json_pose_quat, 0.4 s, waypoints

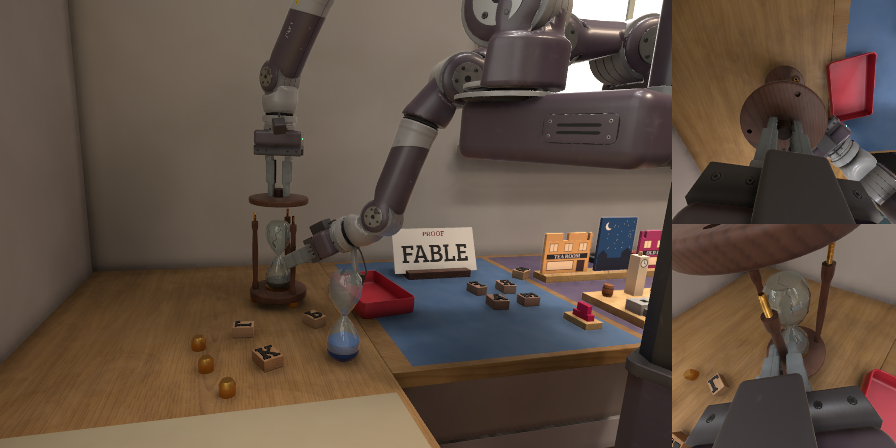R 476 249 106, 79 36 -50, 42 -91 0, 12. L 518 260 248, 1 0 -100, -66 -76 -1, 20. Base. Camera -255 704 365, 77 -60 -21, -61 -79 3
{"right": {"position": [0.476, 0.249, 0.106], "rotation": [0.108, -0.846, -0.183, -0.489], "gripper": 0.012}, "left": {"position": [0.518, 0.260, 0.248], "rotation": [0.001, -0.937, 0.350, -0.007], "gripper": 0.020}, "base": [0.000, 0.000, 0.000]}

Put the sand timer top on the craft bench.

{"right": {"position": [0.476, 0.249, 0.105], "rotation": [0.108, -0.847, -0.183, -0.487], "gripper": 0.000}, "left": {"position": [0.428, 0.301, 0.261], "rotation": [0.000, -0.993, 0.120, -0.003], "gripper": 0.011}}
